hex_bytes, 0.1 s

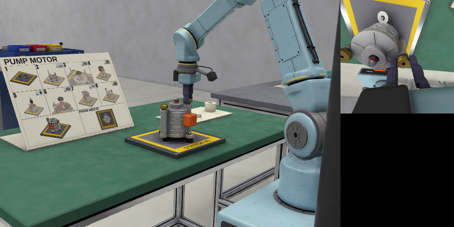R 59 244 1260, 0 100 0, 40 0 92, 24. Camera 382, 1 23 97, 100 -2 0

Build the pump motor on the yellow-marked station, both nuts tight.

81C8088017F5808AA2FEF
